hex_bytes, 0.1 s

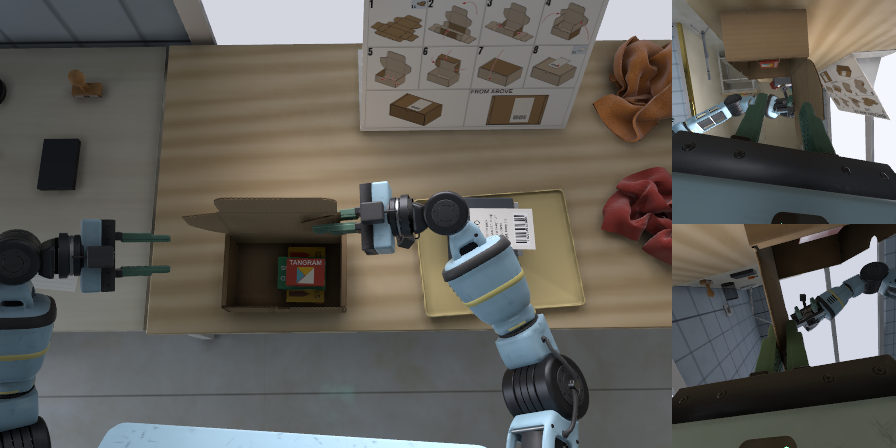R -28 875 244, -97 24 -2, 2 0 -100, 8. L -288 869 191, 90 43 11, 2 -29 96, 39. Base. Camera 1023, 0 96 27, 100 0 0

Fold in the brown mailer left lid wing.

800800800800800800FEF8338D2801783743705973800800800
